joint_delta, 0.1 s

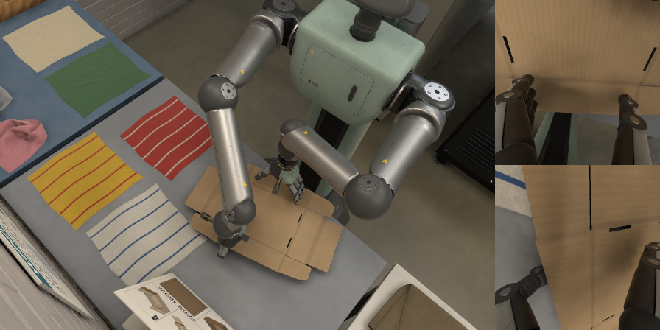R joints 96 -5 -125 62 -68 32 -35, 542 -4 13, -22 -5 -97, -95 -22 23, 115, tips 0 -32 129, 23 101 131, 0 101 130, -23 101 131. L joints 96 6 -111 126 -70 -7 -51, 315 7 35, 1 0 -100, 21 -98 0, 126, tips 0 76 145, 23 -74 147, 0 -74 147, -23 -74 147. Torso joints 703. Base. Camera 917 223 1202, -44 -25 -86, -61 78 8

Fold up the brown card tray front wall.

R500500500500500500500499t500501500i500503497m500499500r500503497 L513515510515495513501500t500500500i500500500m500500500r500500499 B500500500
